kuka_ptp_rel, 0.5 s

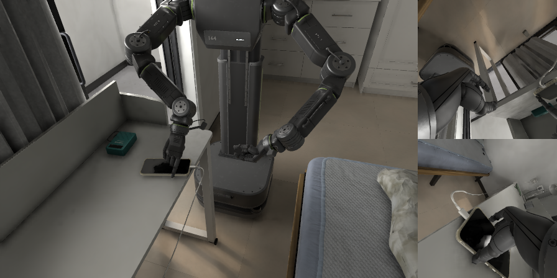R joints 76 15 -112 77 -145 58 -107, 598 -52 761, 7 -25 -97, 98 22 1, 52, tips 10 -3 105, 14 85 105, 6 37 54, -8 35 49, -17 32 45. L joints 46 48 -77 77 127 -55 92, 474 134 767, 1 -100 0, 14 0 99, 14, tips 13 -21 104, 13 -57 105, 5 -37 62, -8 -34 56, -18 -33 50. Torso joints 696. Camera 1217 327 1414, -74 -29 -61, -33 94 -6

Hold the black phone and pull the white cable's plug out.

R: PTP_REL {A1 1.06, A2 1.33, A3 -2.66, A4 13.26, A5 -1.16, A6 10.91, A7 17.59}
R: GRIP(36.9)
L: PTP_REL {A1 0.85, A2 -5.68, A3 -0.91, A4 -2.52, A5 -2.25, A6 2.20, A7 2.87}
SET_torso({t1 -1.7})
